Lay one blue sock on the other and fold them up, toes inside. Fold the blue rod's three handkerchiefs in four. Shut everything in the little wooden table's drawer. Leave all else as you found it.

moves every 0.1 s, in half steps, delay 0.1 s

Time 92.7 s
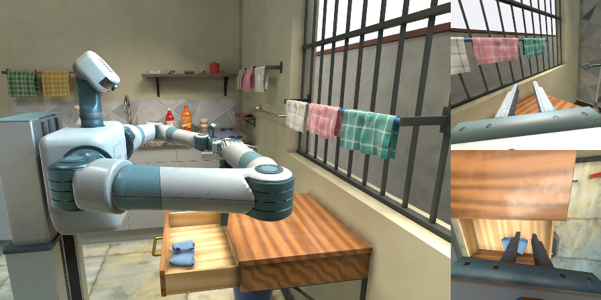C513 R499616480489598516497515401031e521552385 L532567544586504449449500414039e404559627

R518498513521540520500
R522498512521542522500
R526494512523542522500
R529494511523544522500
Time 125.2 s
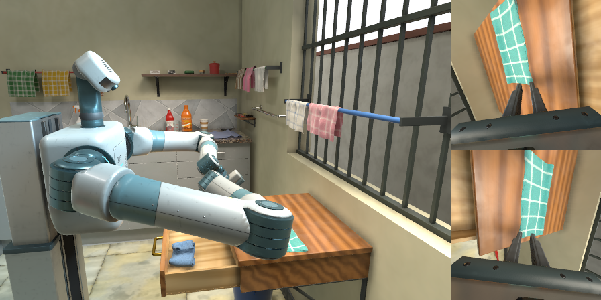C513 R534623465565576510576435502022e519567379 L527623518563577510423564497021e472566595

R496484514521536522505 L516476486515538531500
R497488516521538522500 L525482486514542529500
R497492518521540520500e502510523 L533484485514542529505
R497492520519540519500e506494523 L541486486514542527500
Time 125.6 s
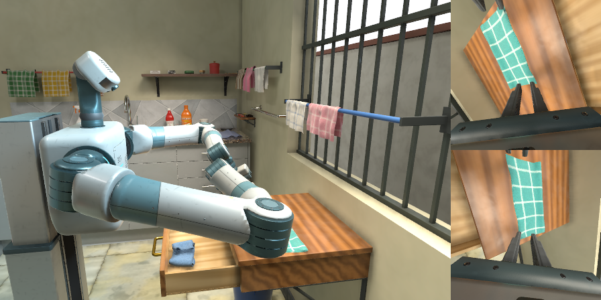C513 R534620466557582507581444484027e519568381 L529619516552585506415551514024e474555594

R497494520519540519504e507482521 L545488485514542527500
R499494522519540519500e507484519 L547490483514542527500
R499494522521540520503 L550492482514542529504
R498496524521540520500 L550492480514544527500
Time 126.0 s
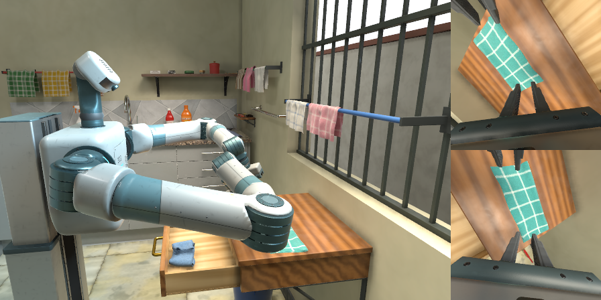C513 R534619470549587505580457459031e520566384 L536618514539592503415534539029e477550590

R498496524521540520500 L548494479512544526500
R498498526519540519500e502500523 L542496476510544526500
R498498526516542517500e504488523 L538496476508544526500
R500498528514542516500e505486529 L535498471504546523500
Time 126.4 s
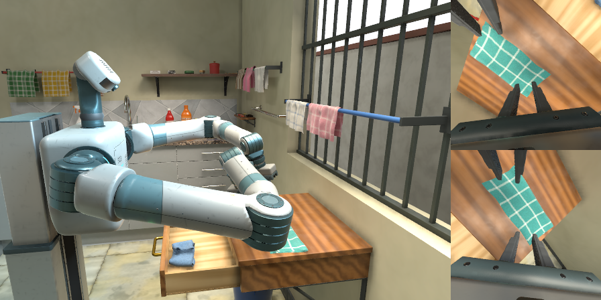C513 R534618473540591505573471438034e521568388 L544617511525597502422519560033e483547583

R499502530512544516500e504496537 L535500469502546523500
R501504533512544516500 L534504465500548522500
R503504535512544516500 L533506461499548522500
R505508535512544516500e502504539 L531510458499548522500
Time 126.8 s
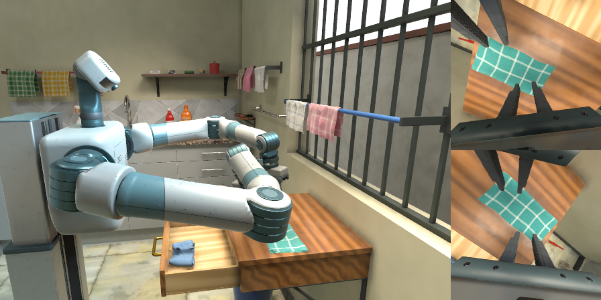C513 R534619478533594503559482421034e521566393 L550617507512599500437508578033e489546574

R504510537512544516500e503494535 L529514456499548522500
R506512537512546516500e502492537 L529516456499548520500
R506514539512544516500 L529520456499548520500
R506522537510542514500 L529526458497544520500
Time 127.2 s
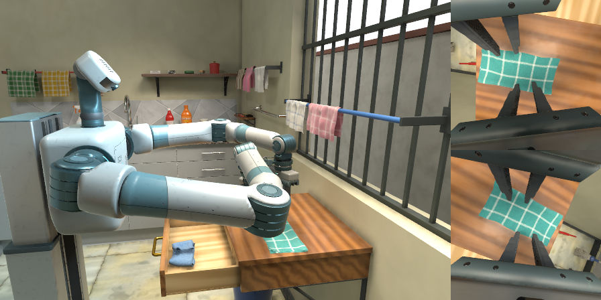C513 R535620484525597502540491409034e522566399 L555620501499600498458502591033e495548563

R505526535508538511500 L524530463497540518500
R504530527507530509500 L519532471496530514500
R503528521505520505500 L511532480497522508500
R500520512504512503500
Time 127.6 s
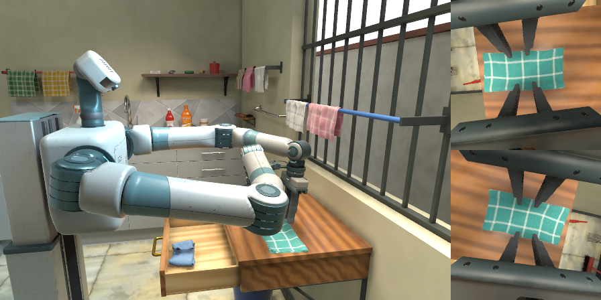C513 R537624489518598501520498402034e521568404 L559624495488599497479500598033e499552549

L501512496500506502500
L498504498
R498500502
hold
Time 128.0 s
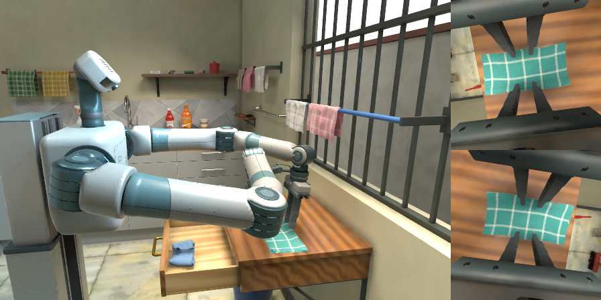C513 R537627491517599502515499401034e521571405 L560627493486599497484501599033e500555546

hold
R496510499 L498508502
R496520499 L500520502
R494530499 L499530504
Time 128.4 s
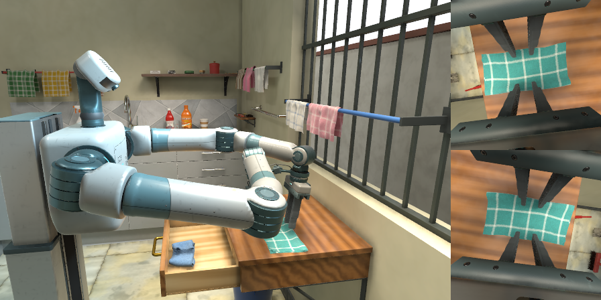C513 R537627491517599502515499401034e521571405 L560627493486599497484500599033e500555546

R496530499 L499530504
R496522497 L500520502
hold
hold
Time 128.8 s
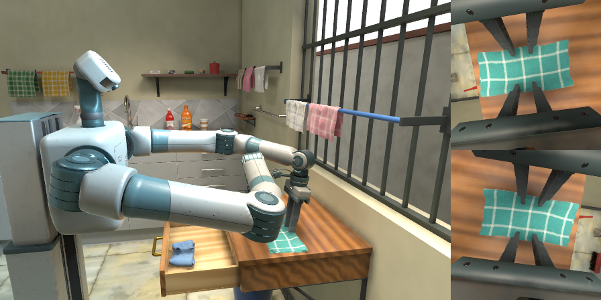C513 R536632491517599502515499401034e520574405 L560632494486599497484500599033e500557546

L498500500
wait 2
R498500500 L496500499
R498502500 L496502499
R498504500 L496504499
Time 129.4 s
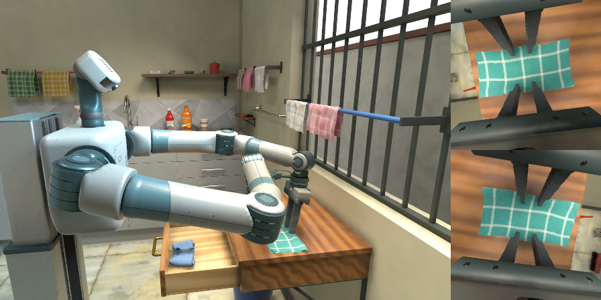C513 R536633491517599502515499401034e520574405 L560633494486599497484500599033e500558545

R498504500 L496506499
R500504500 L496508499
L496508499
R500502500 L496508499
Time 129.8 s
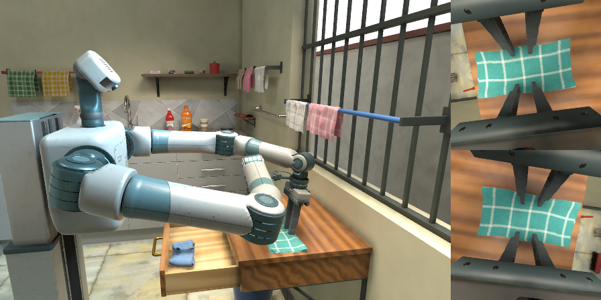C513 R536634491517599502515499401034e520575405 L560634494486599497484500599033e500559546

R498502500
R500504500 L496506499
hold
hold
L498504500
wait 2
R498504500500500500495 L496504499500500500496
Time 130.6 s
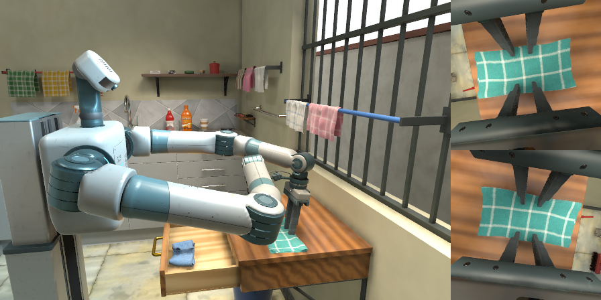C513 R536634491517599502515500401034e520575405 L560634494487599498484500599033e500559545

hold
hold
hold
R498504500500500500496 L498504500500500500495
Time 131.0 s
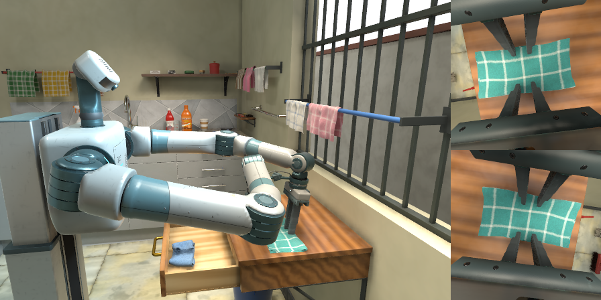C513 R536634491517599502515500401029e520575405 L560634494487599498484500599029e500559545

hold
hold
hold
R498504500500500500495 L496504499498500502496
hold
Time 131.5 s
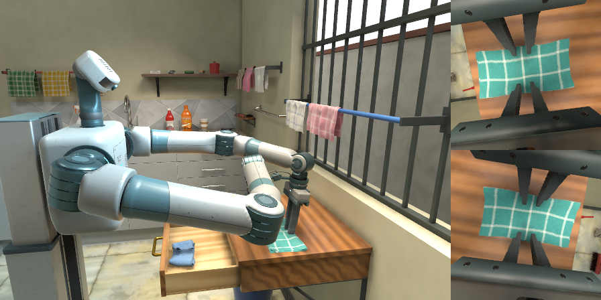C513 R536634491517598502515500401025e520575405 L560634494487599498484500599025e500559545

hold
L496506499500500500500
R498504500500500500495 L498504500500500500494
hold
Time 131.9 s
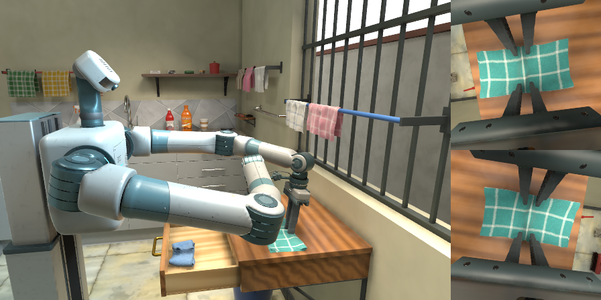C513 R536634491517598502515500401020e520575405 L560634494487599497484501599021e500559546

hold
hold
R500504500500500500496 L496506499500500500496
hold
L496504499
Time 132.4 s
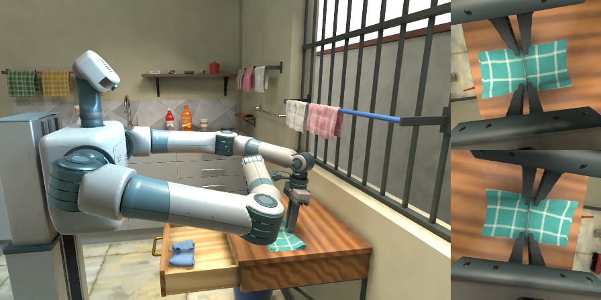C513 R536634491517598502515500401012e520575405 L560634494487599497484501599012e500559546

hold
R498504498500500500494 L498504500500500502494
R498504498500500500494 L498504500500500502494
hold
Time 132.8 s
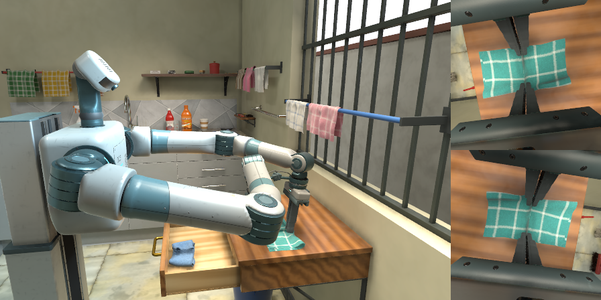C513 R536634491517598502515500401003e520575405 L560634494487599497484501599004e500559546

hold
hold
L498506502
hold
hold
L498504500
hold
hold
R498506498
hold
R498504498
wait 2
L498506502
hold
L498504502
hold
R498506498
hold
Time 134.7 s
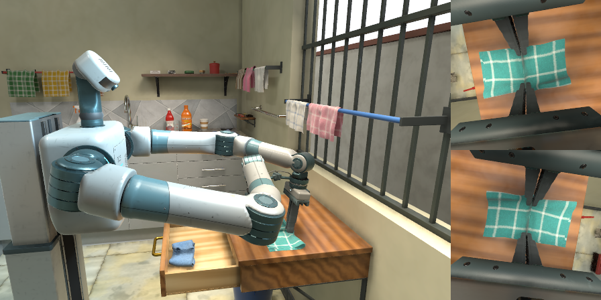C513 R536634491517598503516500401003e520575405 L560634494486599497484501599004e500559546

hold
R498504498 L498506500
hold
L498504500
hold
hold
R498506498
hold
R498504498
hold
L498506502
hold
hold
L498504500
R498506500
hold
hold
R498504498
L498506502
hold
hold
L498504500
hold
hold
R498506498
hold
hold
R498504498
L498506502
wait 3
R498502500 L498502500
R498492500e499492504 L498492500e501494494
R498476500e499476504 L498476500e501478494
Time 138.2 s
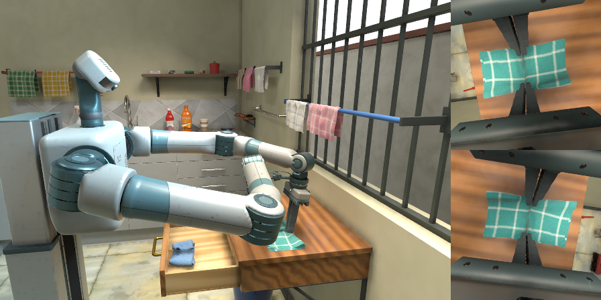C513 R536634491517598503516500401003e520575405 L560634494486599497484501599004e500559546

R498456498e499458504 L498456500e501460496
R498436500e500444502 L496436499500500498495e501446496
R496428499e500436502 L496426499e501438494
R498428500e499434504 L496428499e501438494
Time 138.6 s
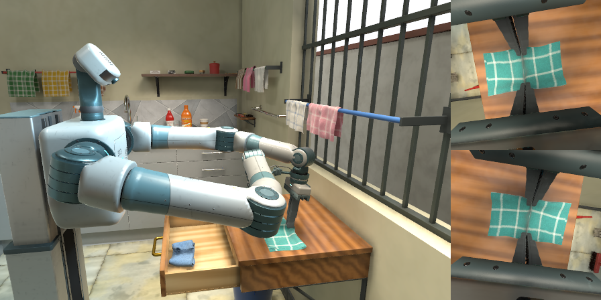C513 R537627491517599502515500401003e520570405 L560627494486599497484501599002e500554546

R498430500e499434504 L498430500e501438492
R498432500e499436504 L498432500e502438490
R498436500e500438502 L498436500e502438490
R498434498e500438502 L498434500e502438490
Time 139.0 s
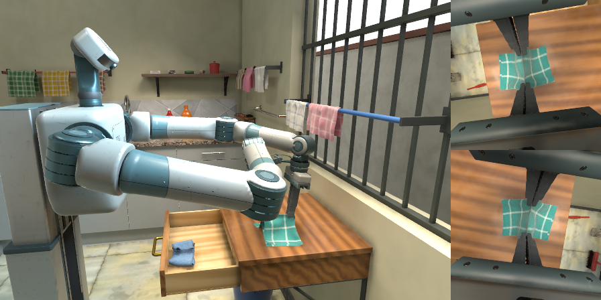C513 R537617491517599502515500401003e520560405 L560617494487599497484501599002e500544546

R498436498e500438502 L496436499e502440490
R498434498e500438502 L498434500e502440490
R498438500e499438504 L496438499e502440490
R498444500e499442504 L498444502e502444490
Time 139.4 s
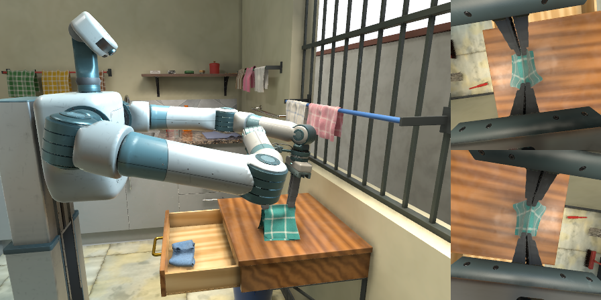C513 R537607491517599502515500401003e520550405 L560607494487599497484501599002e500534546

R498458500e499454504 L496458499e502456490
L498474500
hold
L498494500
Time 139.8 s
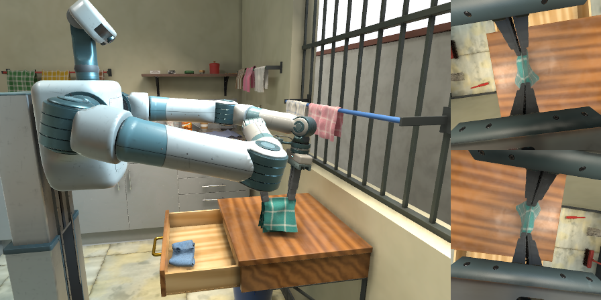C513 R536601491517598502515500401003e520542405 L560601494487599497484501599002e500526546

R498496500
hold
hold
hold
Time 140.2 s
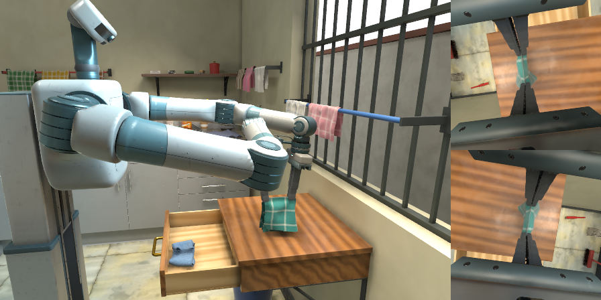C513 R537601491517599502515500401003e520542405 L560601494487599497484501599002e500526546

hold
hold
hold
hold
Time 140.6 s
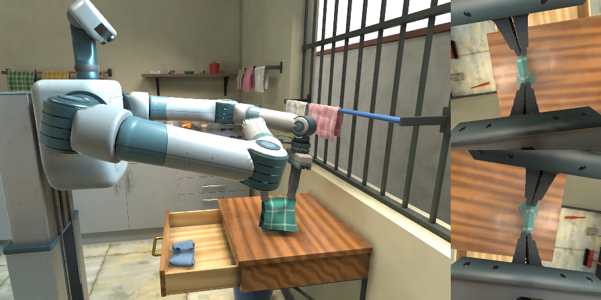C513 R537601491517599502515500401003e520542405 L560601494487599497484501599002e500526546

hold
hold
hold
hold
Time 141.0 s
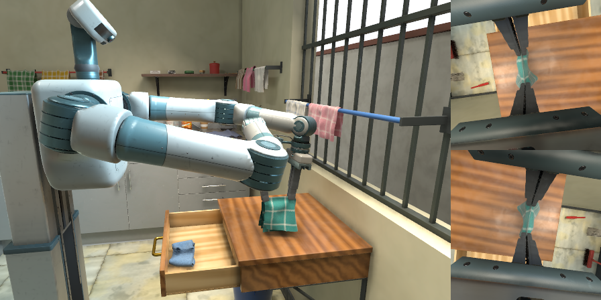C513 R537601491517599502515500401003e520542405 L560601494487599497484501599002e500526546

hold
hold
hold
hold
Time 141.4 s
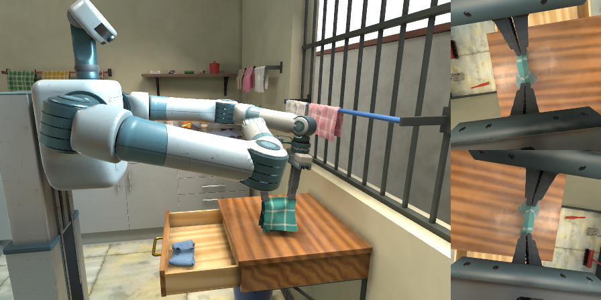C513 R537601491517599502515500401003e520542405 L560601494487599497484501599002e500526546

hold
hold
hold
hold
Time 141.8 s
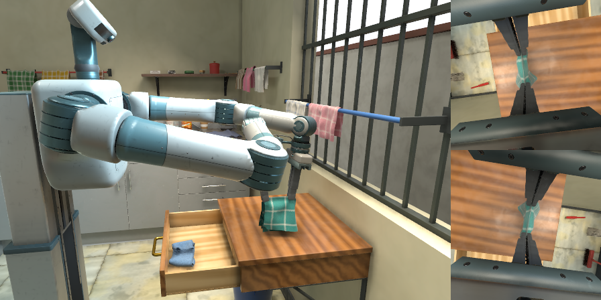C513 R537601491517599502515500401003e520542405 L560601494487599497484501599002e500526546

hold
hold
hold
hold
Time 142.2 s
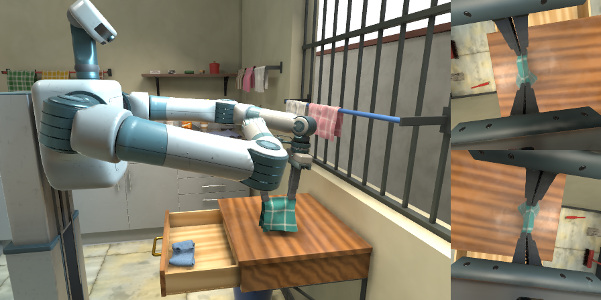C513 R537601491517599502515500401003e520542405 L560601494487599497484501599002e500526546

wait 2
R490496500 L489496502
R477496502500500498500 L477496502
R457494505501500496500 L456494507500500498500
R436494510501500494500 L435492512501500496500
R415492515501500494500 L414490517501500494500
